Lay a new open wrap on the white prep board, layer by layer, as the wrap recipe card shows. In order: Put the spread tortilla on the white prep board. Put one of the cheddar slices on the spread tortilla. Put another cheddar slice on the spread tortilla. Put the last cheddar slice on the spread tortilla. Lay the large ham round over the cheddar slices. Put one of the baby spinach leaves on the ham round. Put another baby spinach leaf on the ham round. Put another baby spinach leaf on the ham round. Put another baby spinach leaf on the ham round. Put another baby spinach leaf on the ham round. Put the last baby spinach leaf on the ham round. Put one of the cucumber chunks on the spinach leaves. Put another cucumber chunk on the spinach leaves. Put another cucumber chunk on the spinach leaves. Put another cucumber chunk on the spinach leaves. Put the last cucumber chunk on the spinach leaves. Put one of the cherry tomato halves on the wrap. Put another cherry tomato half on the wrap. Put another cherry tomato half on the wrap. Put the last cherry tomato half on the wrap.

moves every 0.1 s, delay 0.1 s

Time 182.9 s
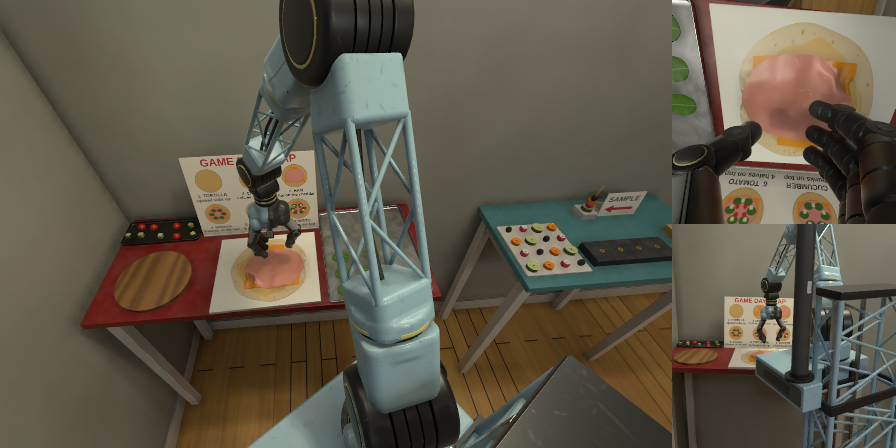C544 R456677408500600501401500488049t500463676i530536678m500535678r470536678e504521349

hold
hold
Rt500499500i500501500m500501500
Rt500492503i500512502m500508502r500512502
Rt500474505i500537503m500526504r500537503
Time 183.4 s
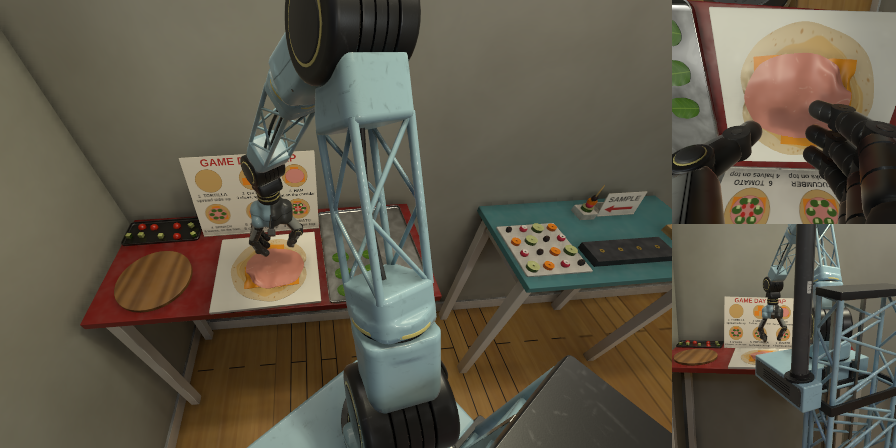C544 R457677409500600500400500491050t500462676i530536678m500536678r470536678e505521350

Rt500457503i500560495m500543502r500561495
Rt500454497i500569481m500543498r500569480
Rt500470495i500551477m500530495r500551477
Rt500485496i500521488m500514496
Rt500490496i500512491r500511491
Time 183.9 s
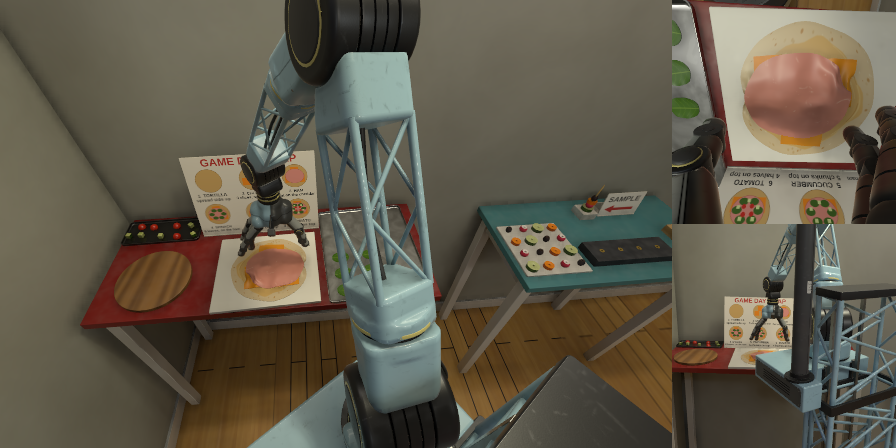C544 R457677409500600500400500490147t500415679i530613666m500585680r470613666e505521350

Rt500495498
R503501501t500499499m500499500
R515503503t500504500m500495500
R529505505500499499500t500507500m500492500
R542506507t500510500m500490500
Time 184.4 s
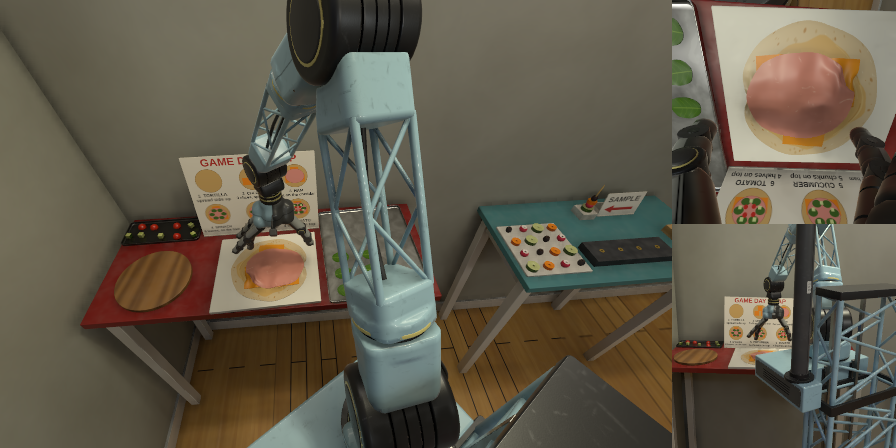C544 R460678409500600500400500490152t500410676i530624657m500588678r470621661e506521350

R549507509t500510500m500490500
R553508510500499499500t500509499m500490499
R553509509t500507499m500490499
R552509509t500506500m500490500
R553509509501499499500t500506500m500490500
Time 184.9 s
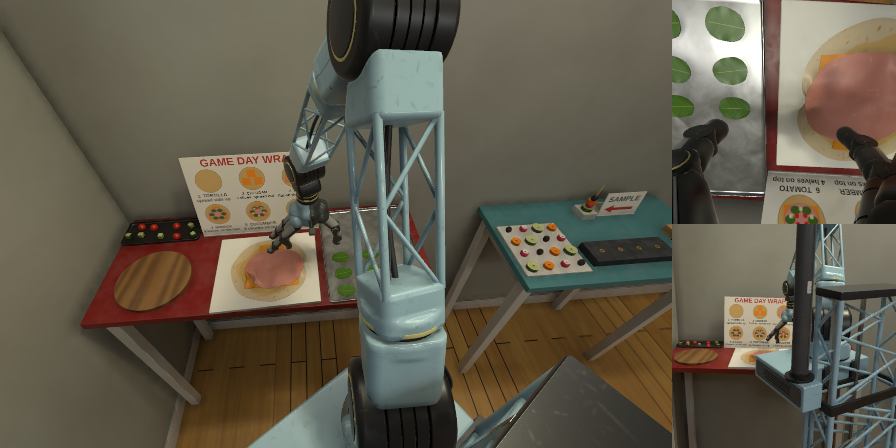C544 R485682414501600500401501488123t500424676i530625657m500571678r470621661e517520352

R553509509501499498500t500507500m500489501
R552510509500499498500t500508499m500488500
R551513509t500508500m500488500
R550515509t500508500m500489500
R542513507t500509500m500489500
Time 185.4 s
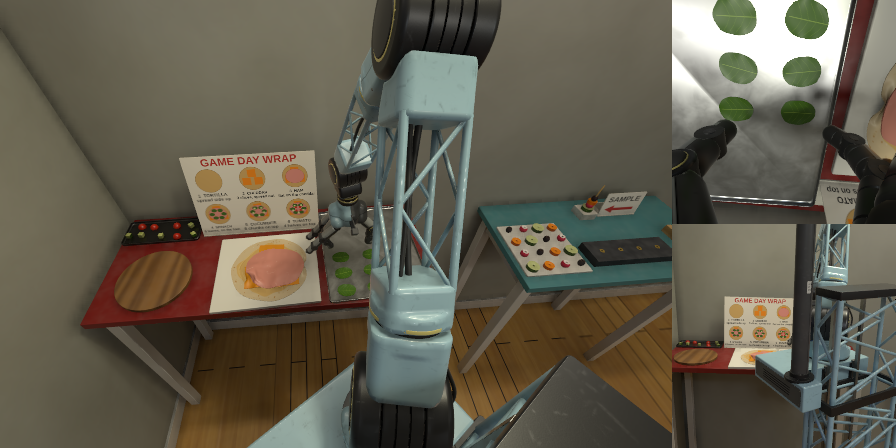C544 R513687419503600500401503487097t500434676i530625657m500554678r470621661e530523356

R532510505t500509500m500489500
R517506503t500510500m500489500
Rt500509500m500489500
Rt500509500m500488500
Rt500510500m500488500
